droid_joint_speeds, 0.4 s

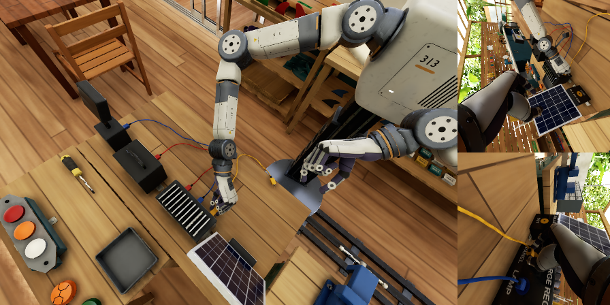R joints 37 61 -72 87 -65 7 67, 579 -324 56, 70 -15 -70, 20 98 -1, 6, tips 15 31 124, 16 60 126, 7 45 63, -10 43 56, -22 42 51. L joints 86 12 -83 115 46 -66 -4, 477 -140 372, 71 -1 -70, 9 99 9, 18, tips 15 -24 124, 15 -70 126, 7 -44 74, -10 -40 66, -21 -39 60. Torso joints 862. Base. Camera 737 -257 791, -45 -18 -87, -51 85 9

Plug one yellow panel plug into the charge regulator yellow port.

[-0.56, -0.15, 0.69, -0.02, 0.05, -0.03, -0.61, 1.00, 0.000, 0.003, 0.001, 0.002, -0.005, -0.002, 0.000, 0.000, 0.000, 0.000, 0.000, 0.000, 0.000, 0.000, 0.000, 0.00, 0.00, 0.00, -0.01, 0.00, 0.01, -0.01, 0.81, 0.000, 0.000, 0.000, 0.000, 0.000, 0.000, 0.000, 0.000, 0.000, 0.000, 0.000, 0.000, 0.000, 0.000, 0.000, 0.000, 0.000, 0.000, 0.000]
